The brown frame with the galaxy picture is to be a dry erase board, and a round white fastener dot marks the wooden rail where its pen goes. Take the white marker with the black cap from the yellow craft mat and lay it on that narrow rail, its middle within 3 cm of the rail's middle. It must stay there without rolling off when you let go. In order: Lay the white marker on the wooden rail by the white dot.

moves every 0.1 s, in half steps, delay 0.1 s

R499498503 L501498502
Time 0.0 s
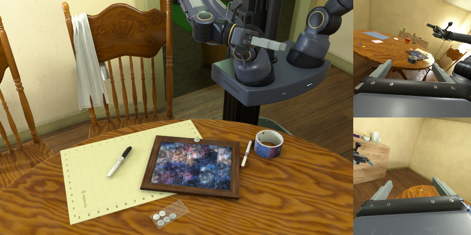C538 R571611468588507453460458418110e503594571 L660643504419507442443474578110e696579586

R491502500498498505500
R478506498496496514500
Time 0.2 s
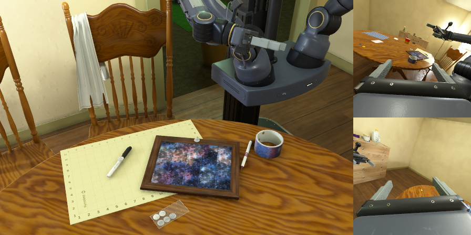C538 R570611468588508454461457418110e503594571 L660643504419507442443474578110e696579587

R458514493495492523500 L499500503
R436522491495488532500
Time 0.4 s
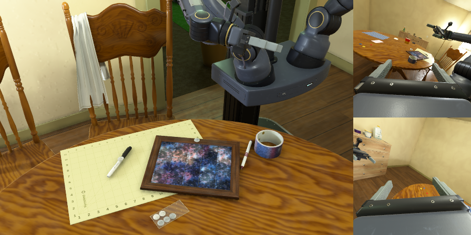C538 R566613467589514456467453418110e504592570 L660643504419507442443474578110e696579587

R422528490492488536500
R417532490492488536500
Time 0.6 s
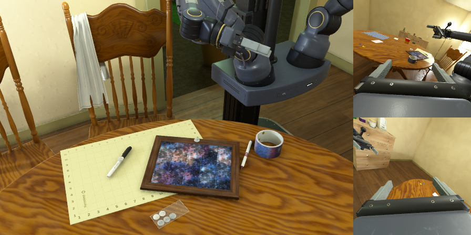C538 R558616466588525459477447418110e506590567 L660643504419507442443474578110e696579587

R416536489493488538500
R418540488493488538500
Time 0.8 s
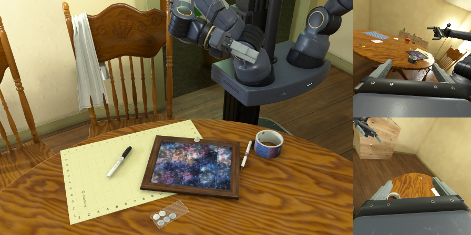C538 R548620464586536463489443419110e507589564 L660643504419507442443474578110e696579587

R418542488492488536500
R417542490491488537500
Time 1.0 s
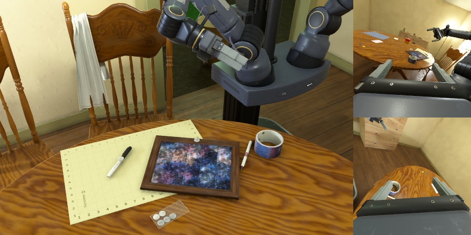C538 R540624463582546465500440420110e506589560 L660643504419507442443474578110e696579587

R417546490491488539500
R419546489493488538500
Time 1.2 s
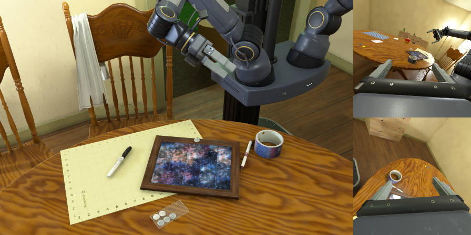C538 R531629462576556467513438423110e505590556 L660643504419507442443474578110e696579587

R421548488493488538500
R419550489491488539500
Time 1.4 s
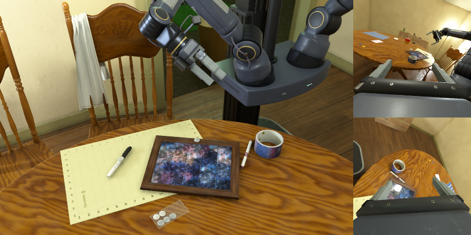C538 R522634460569565469525438425110e504591553 L660643504419507442443474578110e696579587

R420550491491488537500
R419552489493488538484
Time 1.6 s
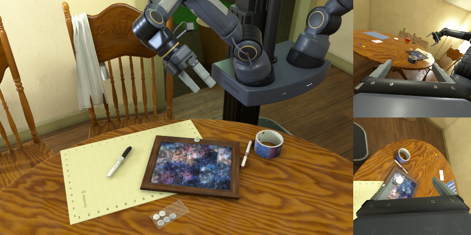C538 R513640459561573470536440429110e502593551 L660643504419507442443474578110e696579587

R421552488493488538500
R423552487491488539469
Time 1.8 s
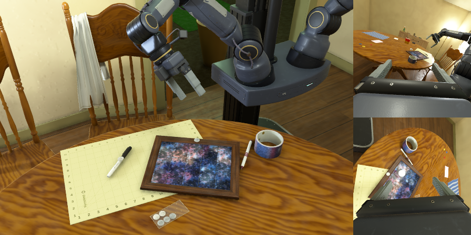C538 R505646457552580471548444432104e501595548 L660643504419507442443474578110e696579587

R422554490491488537500
R422554490491488537474
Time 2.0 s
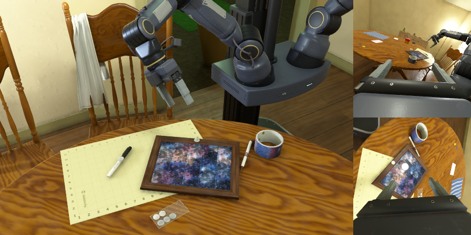C538 R496652456543586471558449436079e499597546 L660643504419507442443474578110e696579587

R421554488491488539500
R424552486493488538484
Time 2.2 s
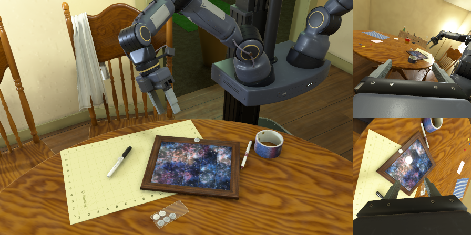C538 R488658455532590470567456441064e498599545 L660643504419507442443474578110e696579587

R424552486493488538500
R424552486491490537483
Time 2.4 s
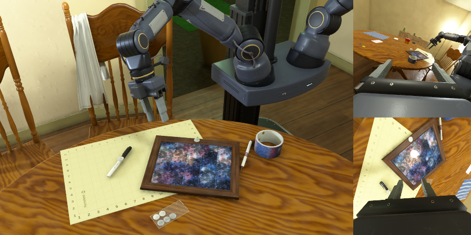C538 R480664453521593469576464445049e497602543 L660643504419507442443474578110e696579587

R423552485491488539500
R422550481491488539500
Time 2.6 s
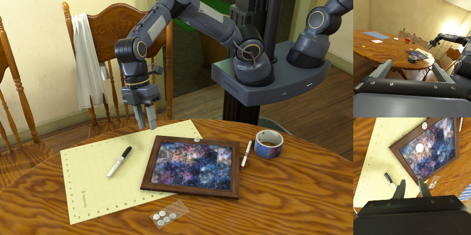C538 R471670451510594467582473449033e495604542 L660643504419507442443474578110e696579587

R426544481491488539500
R433538482491488537500
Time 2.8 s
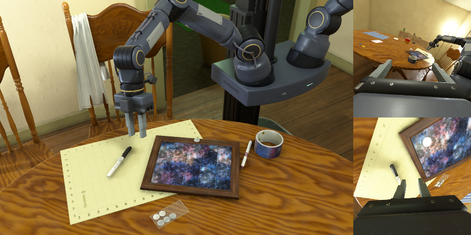C538 R463675449498593464587484454033e494606541 L660643504419507442443474578110e696579587

R451524486490490533500
R466514489492492527500
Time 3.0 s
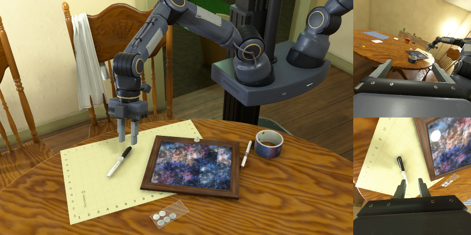C538 R457678447489591461591493458033e493608541 L660643504419507442443474578110e696579587

R482504496496494518500
R493500499
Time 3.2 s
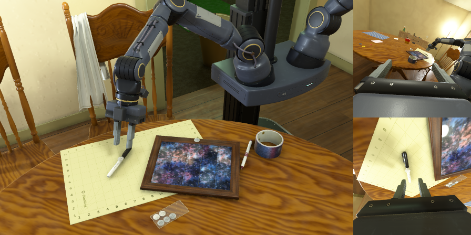C538 R455679446483590460592499461033e494608540 L660643504419507442443474578110e696579587

hold
hold
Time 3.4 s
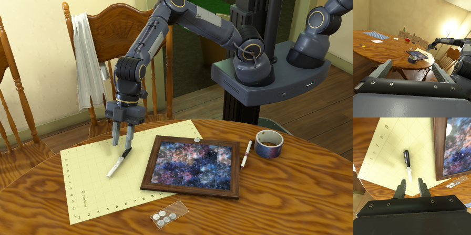C538 R455679446483590459592500461033e494608540 L660643504419507442443474578110e696579587

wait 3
R502494504
R503494505
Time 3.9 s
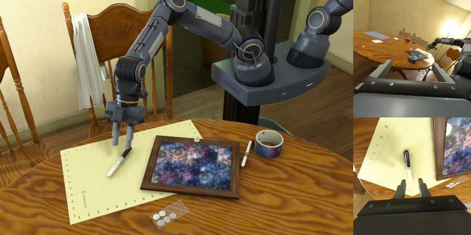C538 R455679446483590459592500461033e494607540 L660643504419507442443474578110e696579587

hold
hold
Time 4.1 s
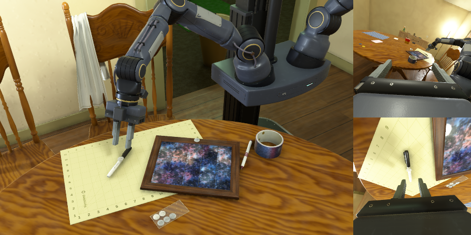C538 R455679446483590459592500461033e494607541 L660643504419507442443474578110e696579587

R500498500
R495510496
R489524492498502501500
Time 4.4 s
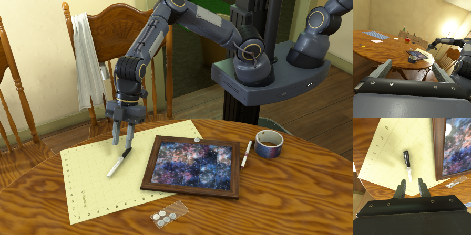C538 R455679446483590459592500461033e493608540 L660643504419507442443474578110e696579587

R483540486
R481548481
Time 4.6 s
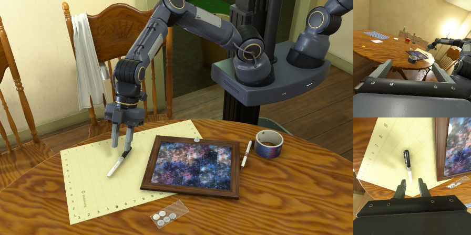C538 R453683445482590459592500460033e492611539 L660643504419507442443474578110e696579587

R483548482
R488538486
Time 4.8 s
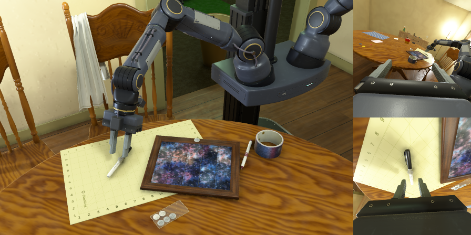C538 R451688442482589459592500460033e490616536 L660643504419507442443474578110e696579587

R494522489
R497514495
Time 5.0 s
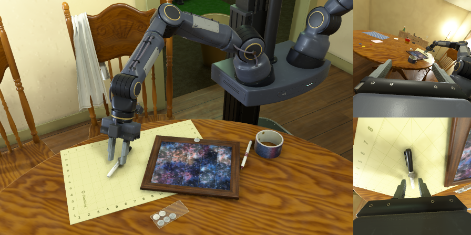C538 R450692441482590459592500460033e490618534 L660643504419507442443474578110e696579587

R499506498
hold
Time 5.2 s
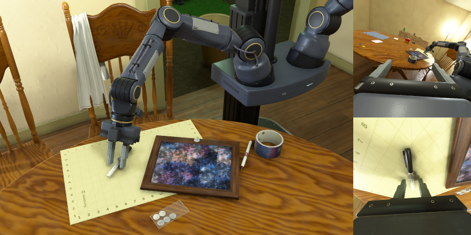C538 R450694440482589459592500460033e490619534 L660643504419507442443474578110e696579587

hold
R499496503500500500467
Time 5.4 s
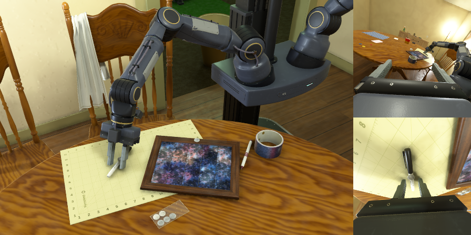C538 R450694440482589459592500460033e490619534 L660643504419507442443474578110e696579587

hold
hold
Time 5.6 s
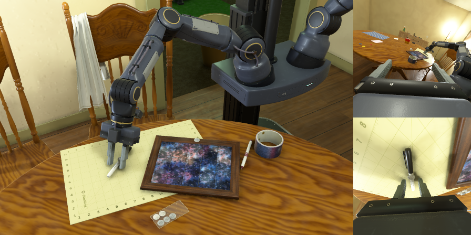C538 R450694440482589459592500460033e490619534 L660643504419507442443474578110e696579587

hold
hold
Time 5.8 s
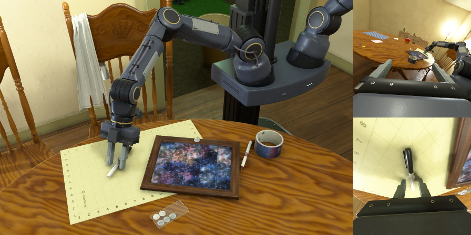C538 R450694440482589459592500460020e490619534 L660643504419507442443474578110e696579587

hold
hold
